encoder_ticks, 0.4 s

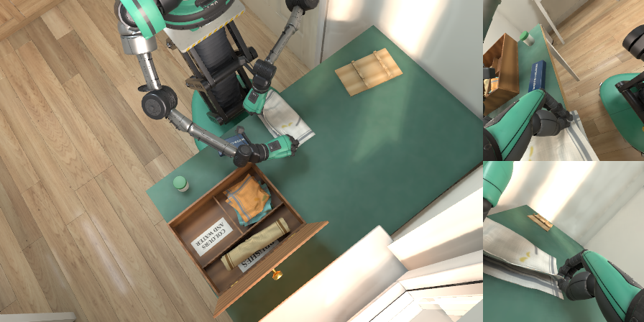R joints 38 22 -46 62 103 -50 -82, 528 -20 825, 12 41 -91, 23 88 42, 0, tips 15 46 122, 24 55 124, 6 52 123, -10 43 56, -22 41 51. L joints 30 25 -62 107 42 -76 -16, 318 -17 823, -4 26 -96, -18 95 26, 0, tips 14 -44 125, 26 -49 125, 6 -51 127, -10 -43 56, -22 -42 51. Torso joints 336. Base. Camera 960 -348 2203, -34 11 -93, 58 81 -12
2478,2301,1522,2754,3220,1485,1119,0,15,46,122,24,55,124,6,52,123,-10,43,56,-22,41,51,2391,2335,1339,3268,2524,1181,1867,0,14,-44,125,26,-49,125,6,-51,127,-10,-43,56,-22,-42,51,336,0,0,2048

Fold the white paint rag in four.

2481,2300,1523,2749,3222,1482,1117,19,15,30,124,24,63,126,6,63,126,-10,41,61,-21,39,59,2388,2335,1338,3274,2521,1179,1872,19,15,-29,124,24,-65,125,6,-64,125,-10,-41,63,-21,-39,57,336,0,0,2048
